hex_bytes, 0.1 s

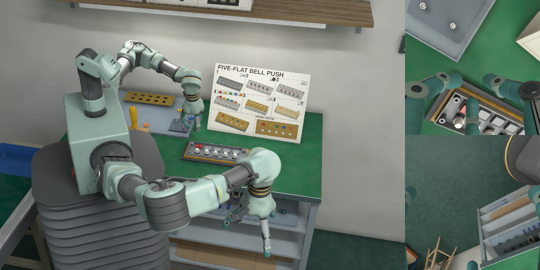R 147 978 871, 0 100 0, -30 0 96, 142, tips 0 -82 147, 71 41 147, -71 41 147. L -34 1176 1639, 4 100 7, 63 -8 77, 31, tips 0 24 147, 20 -12 146, -20 -12 146. Base. Camera 1254, 0 60 80, 100 0 0

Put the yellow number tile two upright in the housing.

8008008008008008000008008008008008008008008008008DD84980481F7EA985C86800800800800800800800800800800800800
